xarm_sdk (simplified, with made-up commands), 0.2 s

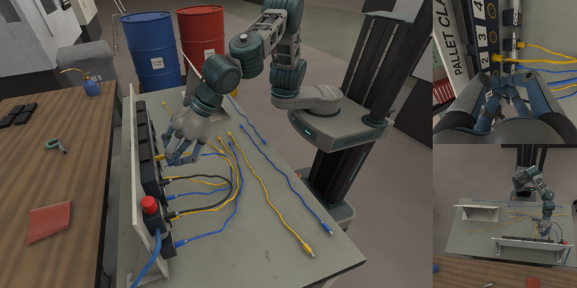R 713 204 228, 58 1 -81, -59 69 -41, 6, tips 0 -9 156, 14 0 155, 0 16 155, -8 0 157. Base. Camera 693 653 632, -18 -74 -65, -96 28 -6
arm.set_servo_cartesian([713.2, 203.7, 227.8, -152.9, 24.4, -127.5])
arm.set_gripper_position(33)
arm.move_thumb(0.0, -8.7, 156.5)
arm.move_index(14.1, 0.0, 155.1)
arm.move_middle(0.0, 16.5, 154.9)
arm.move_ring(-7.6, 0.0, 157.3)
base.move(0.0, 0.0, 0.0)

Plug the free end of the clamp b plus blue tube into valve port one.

arm.set_servo_cartesian([713.8, 203.6, 222.5, -152.9, 24.6, -127.5])
arm.set_gripper_position(0)
arm.move_thumb(0.0, 15.4, 139.2)
arm.move_index(-17.3, 0.0, 132.2)
arm.move_middle(0.0, -14.3, 133.1)
arm.move_ring(28.9, 0.0, 127.5)
